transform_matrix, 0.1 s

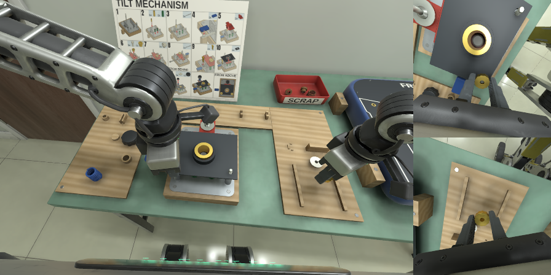R 296 -281 58, 0 0 -100, -44 90 0, 29. L 291 81 103, 0 0 -100, -99 -15 0, 29. Base. Head 2 55. Camera 112 2 466, 57 2 -82, 3 -100 0
right matrix: -0.897 -0.442 0.000 0.296 -0.442 0.897 0.001 -0.281 0.000 0.001 -1.000 0.058; gripper: 0.029
left matrix: 0.151 -0.988 0.000 0.291 -0.988 -0.151 -0.003 0.081 0.003 0.000 -1.000 0.103; gripper: 0.029
base: 0.000 0.000 0.000
head: 0.028 0.960

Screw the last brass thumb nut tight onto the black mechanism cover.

right matrix: -0.897 -0.442 0.000 0.295 -0.442 0.897 0.002 -0.281 -0.001 0.002 -1.000 0.058; gripper: 0.000
left matrix: 0.104 -0.995 0.000 0.291 -0.995 -0.104 -0.003 0.081 0.003 0.000 -1.000 0.102; gripper: 0.000
head: 0.030 0.958
